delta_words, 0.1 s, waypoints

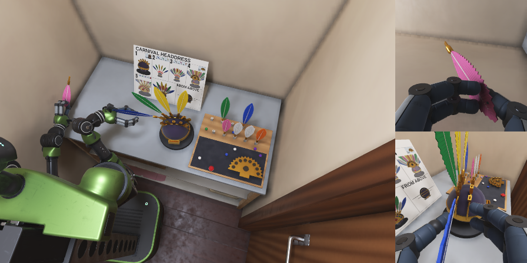R -304 1015 551, 94 31 11, 16 -14 -98, 23, tips 0 -21 145, 12 19 146, -12 19 146. L -717 1076 689, 5 -38 92, 3 93 38, 0, tips 0 22 146, 12 13 123, -12 14 121. Base. Camera 2022, 0 91 42, 100 0 0

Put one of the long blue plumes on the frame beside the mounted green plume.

R right 1 up 2 tipaway 0 close 17t500506498i500499500m500500499 L up 2 tipaway 0 open 1t500487496i500502499m500504498 B500500500
